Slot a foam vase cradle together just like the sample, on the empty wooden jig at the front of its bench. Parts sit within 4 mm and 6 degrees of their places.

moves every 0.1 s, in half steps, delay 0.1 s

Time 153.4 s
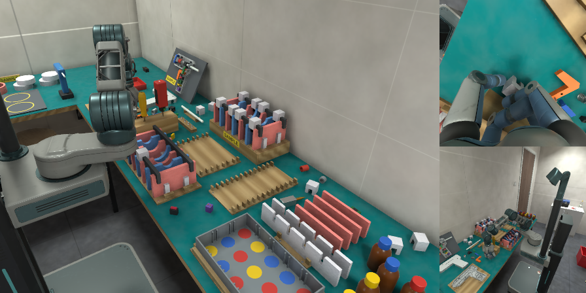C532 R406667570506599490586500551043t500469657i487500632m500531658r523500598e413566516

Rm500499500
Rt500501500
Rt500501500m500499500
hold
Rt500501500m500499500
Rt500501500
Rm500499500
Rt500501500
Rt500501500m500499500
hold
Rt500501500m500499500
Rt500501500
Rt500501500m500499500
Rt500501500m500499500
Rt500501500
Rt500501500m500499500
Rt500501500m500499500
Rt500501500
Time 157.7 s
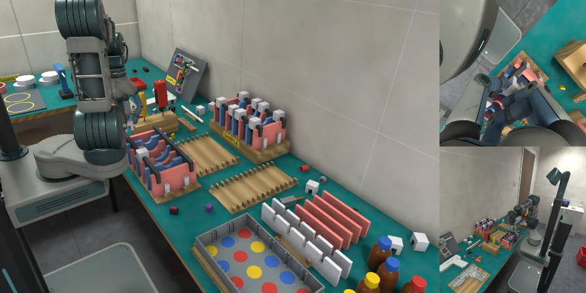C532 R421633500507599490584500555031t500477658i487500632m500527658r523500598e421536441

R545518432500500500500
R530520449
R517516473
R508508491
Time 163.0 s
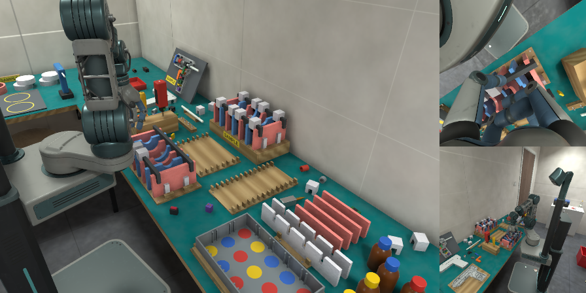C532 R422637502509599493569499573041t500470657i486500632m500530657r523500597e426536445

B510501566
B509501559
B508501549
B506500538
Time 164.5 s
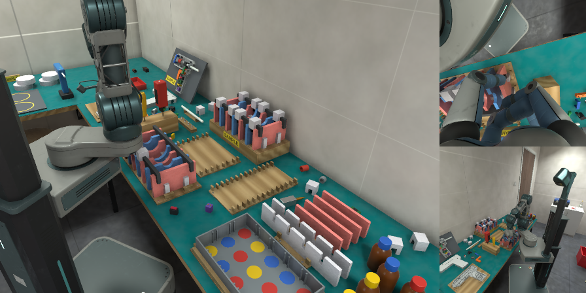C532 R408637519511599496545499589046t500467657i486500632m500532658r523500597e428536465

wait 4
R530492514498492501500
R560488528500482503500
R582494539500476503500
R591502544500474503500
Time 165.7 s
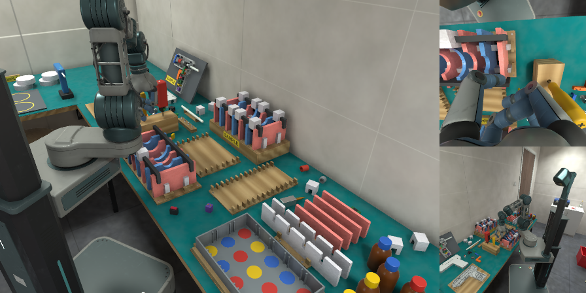C532 R434637532508600496521502598046t500467657i486500632m500532658r523500597e427536471

R589510561501474502500
R584510568500474500500
R575510575500472500500
R568510582501472502500
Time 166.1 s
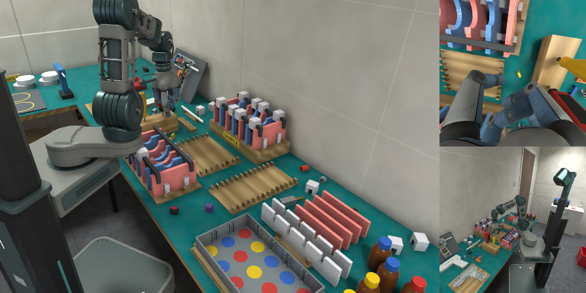C532 R455639546506600497499503600046t500467657i486500632m500532658r523500597e433540489

R561510590501472502500
R553510596501472502500
R542510601501472502500e529546585
R534510604501472502500e526552585
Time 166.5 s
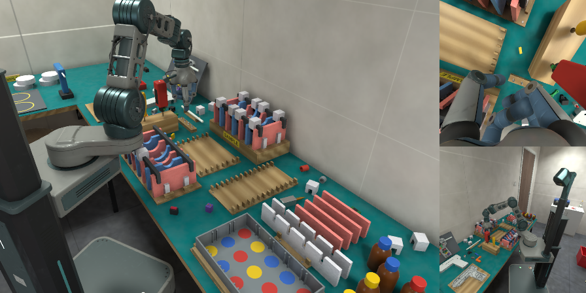C532 R467640562504600498481503598046t500467657i486500632m500532658r523500597e439545503

R527510605501472502500
R523512606501474502500
R520516606501474502500
R521524604501472502500
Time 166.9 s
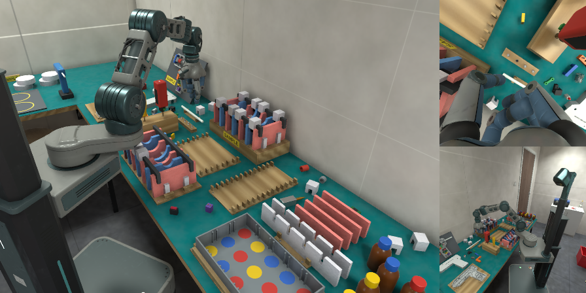C532 R473642584502600498462502592046t500467657i486500632m500532658r523500597e444557522

R519540598503472500500
R516556585503474500500
R510562556503480500500
R503560529503486500500
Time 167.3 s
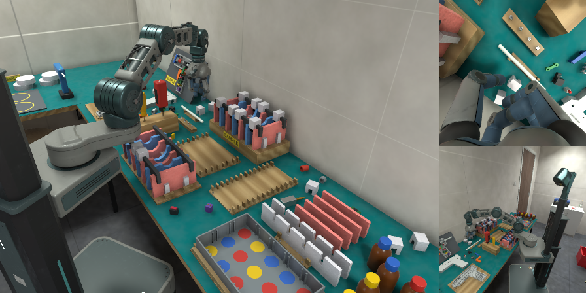C532 R478650604500600499444501583046t500467657i486500632m500532658r523500597e446573541

R500540510503492500500
R498518504
hold
hold
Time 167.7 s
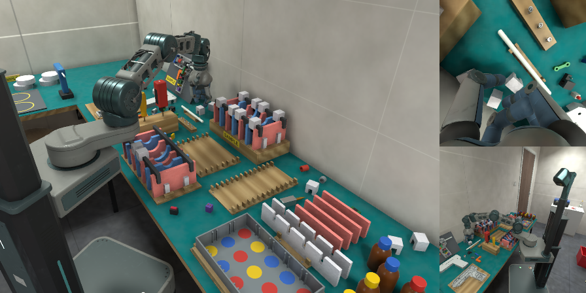C532 R478659608500600500438500579046t500467657i486500632m500532658r523500597e447579544

hold
R498516504i498500498
R495532507500502500500
R497538505
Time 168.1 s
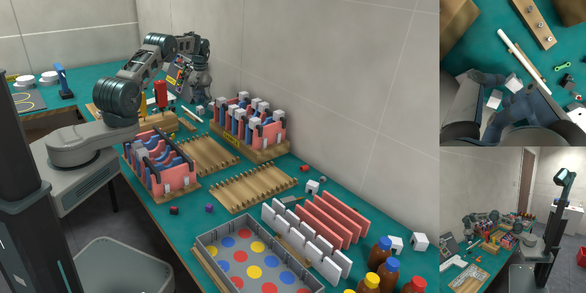C532 R478660608500600500439500579046t500467657i486500632m500532658r523500597e447579545

R498530501i498500499
R502518499
R500508500
R500502500i498500498
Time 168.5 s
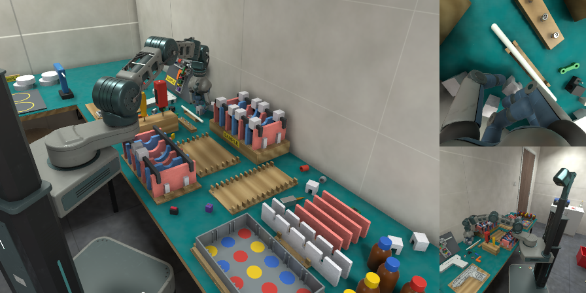C532 R477667609500600500439500579046t500467657i487500632m500532658r523500597e447582546

hold
hold
Rt500501500m500499500
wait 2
Rt500501500m500499500
hold
Rt500501500m500499500
Rt500501500
Rm500499500
Rt500501500
Rt500501500m500499500
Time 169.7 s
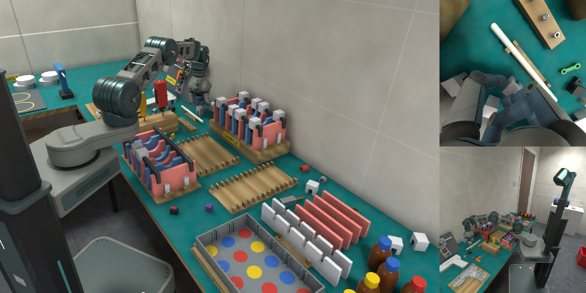C532 R477667609500600500439500579041t500470657i487500632m500530657r523500597e447582546

hold
Rt500501500m500499500
Rt500501500
Rm500499500
Rt500501500
Rt500501500m500499500
Rt500501500
Rt500501500m500499500
Rt500501500
Rt500501500m500499500
Rt500501500m500499500
Rt500501500
Rt500501500m500499500
Rt500501500m500499500
Rt500501500
Rt500501500m500499500
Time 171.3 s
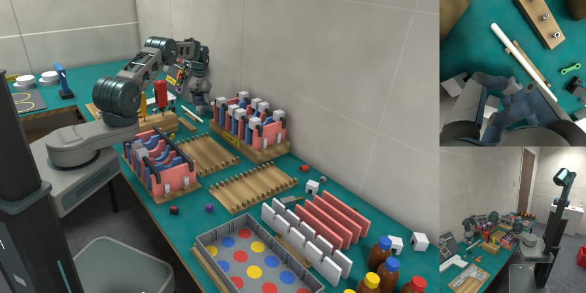C532 R477667609500600500439500579033t500475657i487500632m500527657r523500597e447582546

Rt500501500
Rt500501500
Rt500501500m500499500
hold
Rt500501500
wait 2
R500478500t500501500
R499452496500502500500e500480490
R494444471500514500500m500499500e502458467
R487456441500528500500t500501500
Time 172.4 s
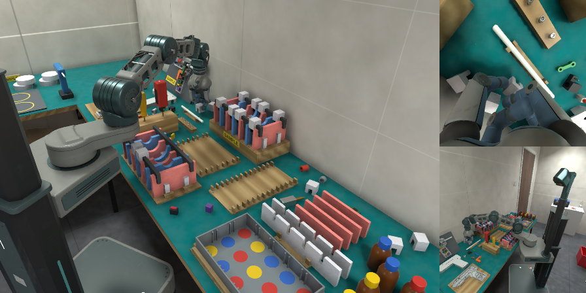C532 R477662608500600500440500580032t500475658i487500632m500527658r523500597e447580545

R483468420500536500500
R481476414498538501500
R480480413498538501500t500501500
R481480412498538501500
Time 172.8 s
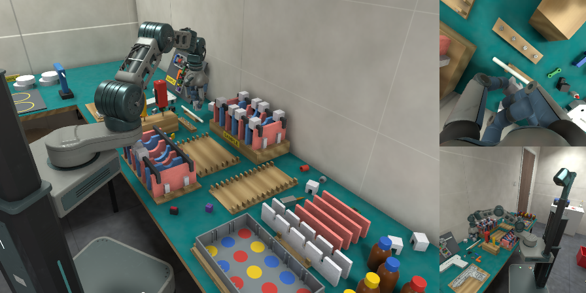C532 R474655594501600500460500592032t500476658i487500632m500527658r523500597e446566531

R481480412498538501500
R481482414500538503500t500501500
R481482414500538503500
R483480413498538501500
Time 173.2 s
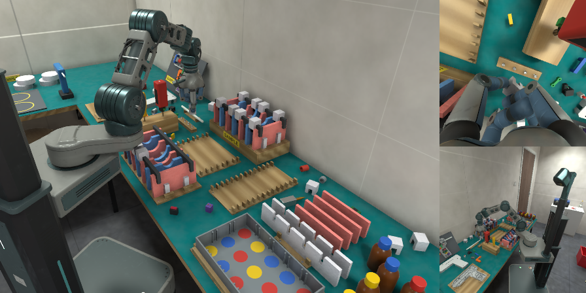C532 R470651575500600501488500599032t500476658i487500632m500527658r523500597e444554515

R483480413498538501500
R481480414498538501500
R481480414498538501500
R481480414498538501500e482476422
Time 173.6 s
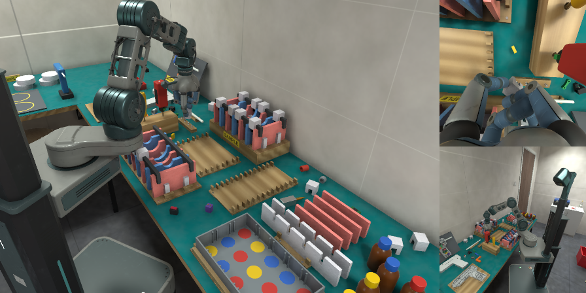C532 R466646556500600501516499599031t500476658i487500632m500527658r523500597e440545499

R483480413498538501500e482480419
R483480413498538501500
R481480414498538501500
R481480414498538501500
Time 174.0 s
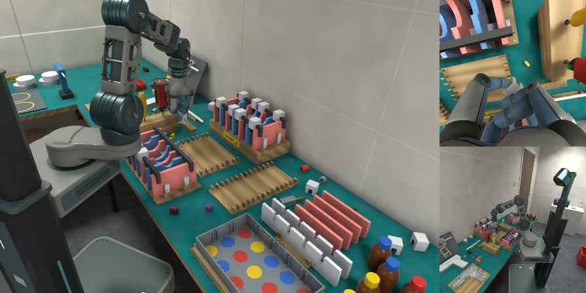C532 R462642538500600501543499590031t500476658i487500632m500527658r523500597e436540481

R483480413498538501500
R481482414498536501500
R481482414498538501500
R481484414498538501500
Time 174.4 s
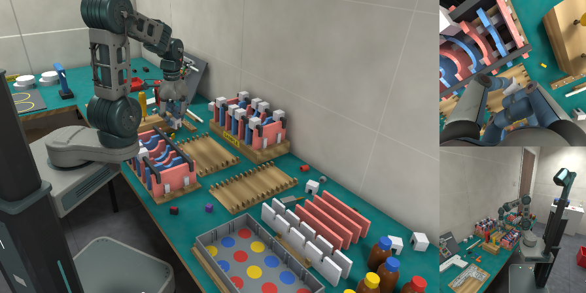C532 R458638519500600500567499574031t500476658i487500632m500527658r523500597e429536464

R485494429498532501500
R489508449498522501500
R493514472498512501500
R498510488
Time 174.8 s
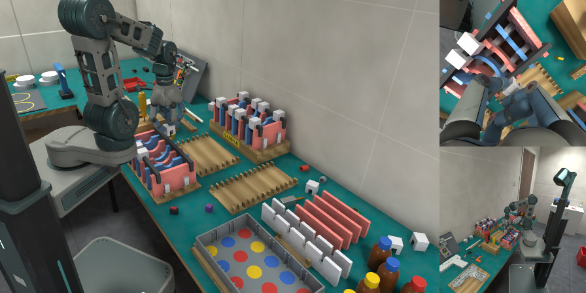C532 R455637504500600500582500557031t500476658i487500632m500527658r523500597e423536450

R502504499500502500500
hold
hold
hold
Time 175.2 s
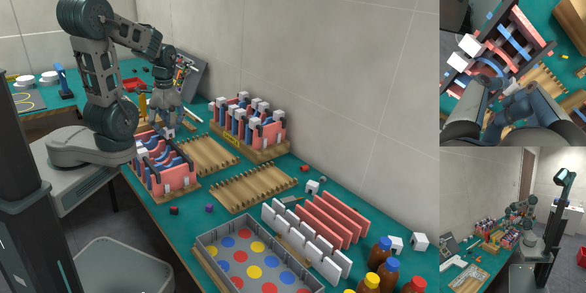C532 R455638502500600500584500555031t500476658i487500632m500527658r523500597e422536449

hold
R497512500
R493522498500502503500
R496526498e516500510
R499524498
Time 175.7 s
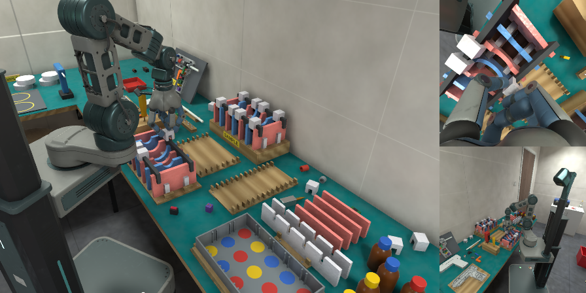C532 R454641502499600500584501554031t500476658i487500632m500527658r523500597e424536451

R499522498
R500518503
R500512500
hold
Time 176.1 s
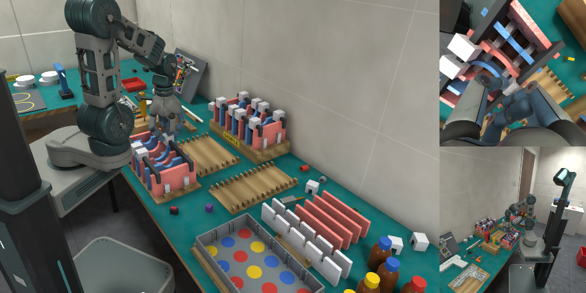C532 R454645503499600500584501554031t500476658i487500632m500527658r523500597e426536453

hold
hold
Rt500499499m500501499
hold
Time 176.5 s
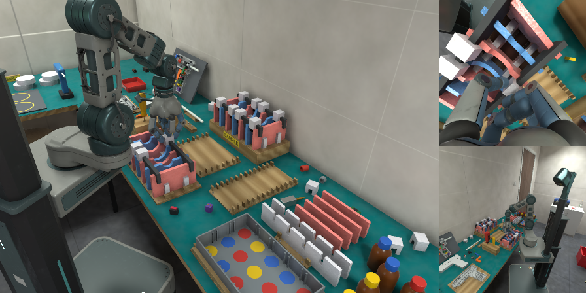C532 R454646502499600500584501554031t500476658i487500632m500527658r523500597e426536453

hold
Rt500499499m500502500
Rt500498500m500501501
Rm500501501
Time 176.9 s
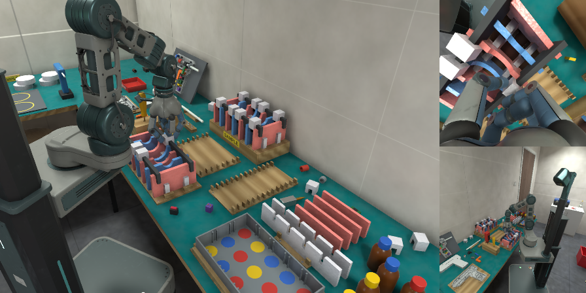C532 R454646502499600500584501554033t500475657i487500632m500528657r523500597e426536453

Rt500497500m500502500
hold
Rt500498500
Rt500497500m500501500
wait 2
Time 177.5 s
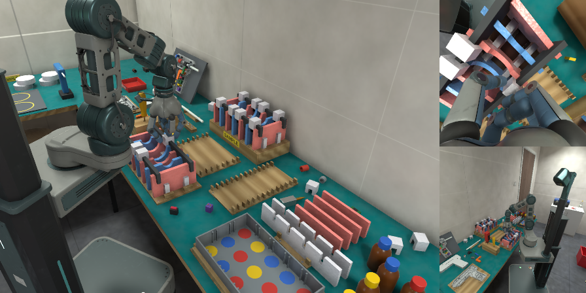C532 R454646502499600500584501554040t500471657i487500632m500530657r523500597e426536453

Ri497500497
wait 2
R500496500
R500478500
R501458504
R506446523502510499500
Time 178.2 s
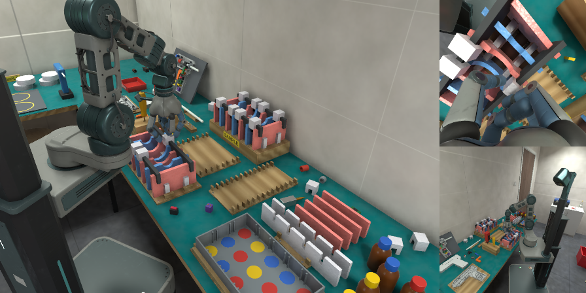C532 R454643502499600500584501554042t500469657i486500632m500530657r523500597e424536451

R515444547503520497500
R524464573503524497500
R530490592503526497500
R532510601504528499500
